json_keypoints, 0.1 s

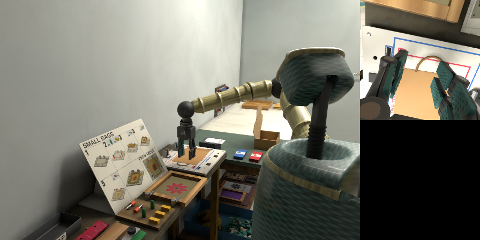R 715 -201 65, -1 0 -100, 98 22 -1, 50. Camera -181 784 595, 67 -70 -25, -72 -69 -1
{"arm": {"points": [715.9, -200.7, 184.9, 680.4, -208.8, 65.3, 748.8, -193.6, 64.5]}}

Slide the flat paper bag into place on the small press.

{"arm": {"points": [716.1, -205.0, 181.0, 695.3, -205.2, 61.3, 732.5, -196.9, 60.8]}}
